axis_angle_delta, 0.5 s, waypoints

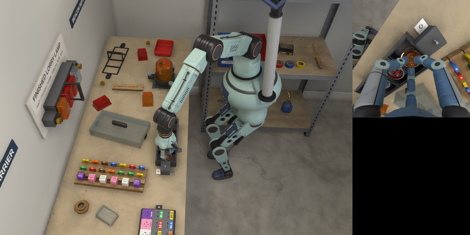R 443 437 59, 0 1 -100, 100 10 0, 12, tips 0 -14 145, 13 6 146, -12 6 146. Base. Camera 506 1306 1323, -8 -65 -76, -99 12 0

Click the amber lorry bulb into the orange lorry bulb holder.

position: 0.0 0.0 0.1; rotation: -1.00 0.05 0.03 0.4; gripper: 2.1; thumb: 0.0 -0.5 0.1; index: 0.4 0.2 0.1; middle: -0.4 0.2 0.0
base: 0.0 0.0 0.0
